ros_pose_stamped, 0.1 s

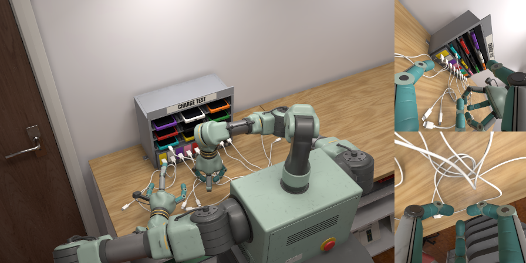R 424 44 72, 0 0 -100, -84 -54 0, 27, tips 0 -22 132, 18 11 133, -19 11 133. L 453 194 134, 87 -48 -6, 6 -1 100, 110, tips 0 63 147, 54 -31 147, -54 -31 146. Base. Camera -544 495 1253, 69 -30 -66, -42 -91 -3
right_pose: {position: {x: 0.4240, y: 0.0443, z: 0.0721}, orientation: {x: 0.878, y: -0.479, z: 0.000, w: 0.002}}
right_gripper: {position: 0.0270}
right_thumb: {thumb_x: 0.0000, thumb_y: -0.0216, thumb_z: 0.1323}
right_index: {index_x: 0.0184, index_y: 0.0108, index_z: 0.1326}
right_middle: {middle_x: -0.0187, middle_y: 0.0108, middle_z: 0.1327}
left_pose: {position: {x: 0.4533, y: 0.1944, z: 0.1345}, orientation: {x: 0.623, y: 0.378, z: 0.342, w: 0.593}}
left_gripper: {position: 0.1097}
left_thumb: {thumb_x: 0.0000, thumb_y: 0.0634, thumb_z: 0.1470}
left_index: {index_x: 0.0542, index_y: -0.0314, index_z: 0.1467}
left_middle: {middle_x: -0.0541, middle_y: -0.0311, middle_z: 0.1462}
base: {forward: 0.0000, left: 0.0000, turn_left: 0.000}

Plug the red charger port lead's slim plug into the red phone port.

right_pose: {position: {x: 0.3899, y: 0.0577, z: 0.0479}, orientation: {x: 0.945, y: -0.328, z: 0.001, w: 0.003}}
right_gripper: {position: 0.0274}
right_thumb: {thumb_x: 0.0000, thumb_y: -0.0218, thumb_z: 0.1324}
right_index: {index_x: 0.0187, index_y: 0.0110, index_z: 0.1328}
right_middle: {middle_x: -0.0190, middle_y: 0.0109, middle_z: 0.1328}
left_pose: {position: {x: 0.4361, y: 0.2099, z: 0.1377}, orientation: {x: 0.630, y: 0.325, z: 0.324, w: 0.626}}
left_thumb: {thumb_x: 0.0000, thumb_y: 0.0641, thumb_z: 0.1461}
left_index: {index_x: 0.0538, index_y: -0.0309, index_z: 0.1464}
left_middle: {middle_x: -0.0547, middle_y: -0.0315, middle_z: 0.1459}
